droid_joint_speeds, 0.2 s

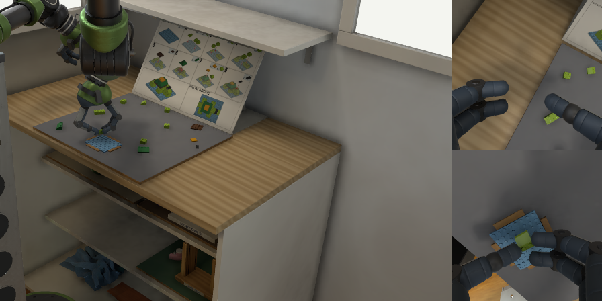R joints -45 12 67 29 -98 70, 337 85 33, 4 -17 -98, 92 -38 11, 8, tips 0 -14 129, 12 13 131, -12 9 130. L joints 22 -15 109 42 -68 75, 473 311 143, 45 21 -87, 43 -90 0, 38, tips 0 28 129, 12 -27 130, -12 -27 130. Torso joints 741. Base. Camera -642 -1063 779, 71 53 -46, 62 -78 8

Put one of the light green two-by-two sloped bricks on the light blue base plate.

[-0.01, 0.03, -0.15, 0.00, 0.10, -0.05, 0.95, 0.000, 0.000, 0.000, 0.000, 0.000, 0.000, 0.000, 0.000, 0.000, 0.00, 0.00, 0.00, 0.00, 0.00, 0.00, 0.70, 0.000, 0.000, 0.000, 0.000, 0.000, 0.000, 0.000, 0.000, 0.000, 0.000, 0.000, 0.000, 0.00]
